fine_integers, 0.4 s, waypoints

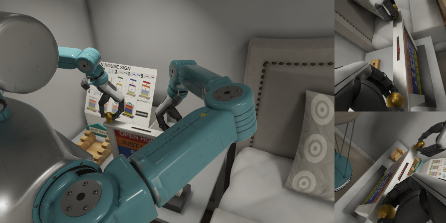R 476 -46 1080, 7 -34 -94, -17 92 -34, 23, tips 14 25 124, 24 62 125, 6 65 125. L 412 213 1079, -27 22 -94, -73 58 35, 23, tips 16 -23 124, 24 -62 125, 6 -62 125. Base. Camera -51 -478 1613, 63 55 -55, 63 -78 -6
47633,-4584,107974,-2794,30454,-5401,2343,1449,2527,12394,2368,6209,12508,575,6531,12513,41189,21324,107941,12825,-26642,-4805,2327,1553,-2347,12421,2354,-6151,12524,575,-6197,12530,0,0,0

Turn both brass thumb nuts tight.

47732,-4657,107963,12137,29921,-5247,837,1751,4112,11998,2251,5454,12299,544,5645,12199,40992,21328,107847,-960,-31022,-5526,879,1617,-4079,11925,2200,-5175,12212,552,-5245,12126,2,12,-2
